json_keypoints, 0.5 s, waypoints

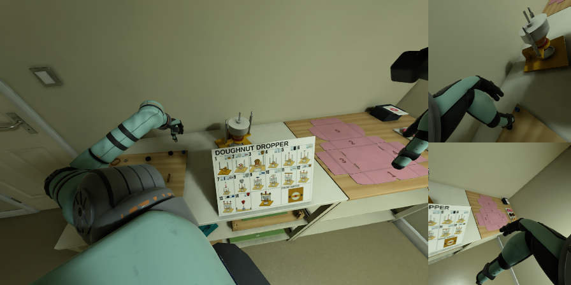R 405 10 482, 0 0 -100, 100 0 0, 81, tips 13 -10 103, 18 89 104, 3 90 105. L 232 572 235, 1 2 -100, -78 -62 -2, 39, tips 12 -13 105, 18 -65 105, 4 -65 105. Base. Head 52 41. Camera 70 69 655, 42 59 -69, 79 -61 -4
{"right": {"points": [405.1, 10.1, 602.1, 355.1, 10.2, 482.0, 455.7, 10.0, 482.2], "thumb": [12.6, -10.3, 103.3], "index": [17.8, 89.0, 104.3], "middle": [3.4, 89.6, 105.3]}, "left": {"points": [231.1, 569.6, 354.8, 208.9, 553.4, 234.3, 255.3, 590.3, 235.4], "thumb": [12.4, -13.3, 104.6], "index": [17.7, -65.2, 105.4], "middle": [3.6, -65.2, 105.0]}, "base": [0.0, 0.0, 0.000], "head": [0.910, 0.723]}

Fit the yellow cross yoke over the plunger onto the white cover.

{"right": {"points": [404.3, 10.2, 602.3, 354.3, 10.2, 482.2, 454.9, 10.0, 482.5]}, "left": {"points": [50.5, 612.9, 274.3, 30.4, 593.4, 153.8, 71.2, 637.0, 154.8], "thumb": [12.4, -13.1, 104.6], "middle": [3.6, -65.3, 105.0]}, "base": [0.2, -0.2, 0.000]}
